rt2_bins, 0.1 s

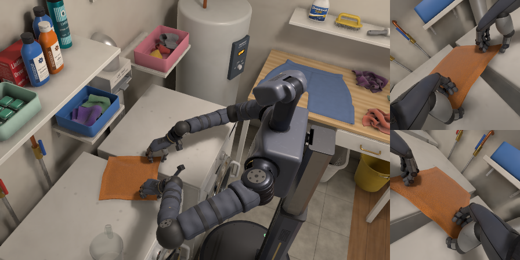R 555 -49 867, 4 10 -99, 91 40 7, 38, tips 15 20 124, 21 74 125, 4 74 125, -13 73 122, -27 75 109. L 496 140 867, 6 -9 -99, -99 14 -8, 39, tips 15 -20 124, 21 -74 125, 4 -74 125, -13 -74 121, -28 -76 110. Base. Camera 105 989 2224, 18 -68 -71, -95 -31 6

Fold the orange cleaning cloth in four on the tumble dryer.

0 129 128 128 128 128 128 184 128 131 127 128 126 127 128 127 127 128 128 128 128 128 128 130 128 129 126 128 128 160 128 128 128 128 128 128 128 128 128 128 130 128 128 133 128 128 128 128
